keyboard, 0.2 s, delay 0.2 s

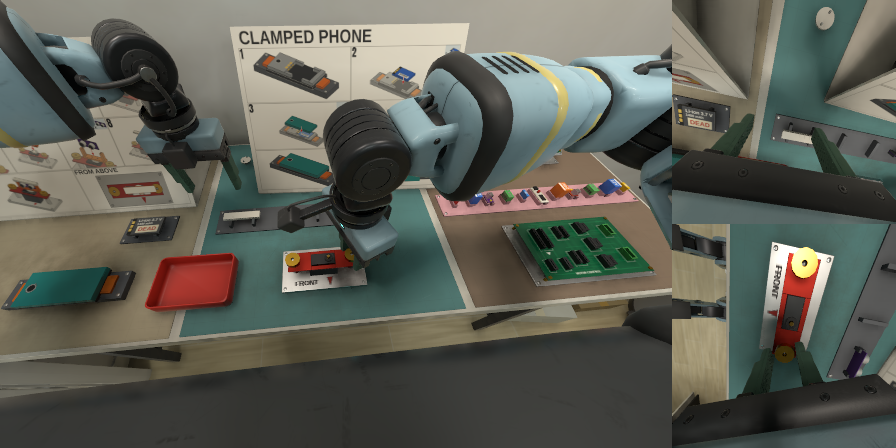R 29 352 178, 1 100 -1, -49 1 87, 31. L -239 331 318, 0 100 0, 100 0 9, 80. Base. Camera 408, 0 83 56, 100 0 0

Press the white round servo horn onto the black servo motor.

R> q24
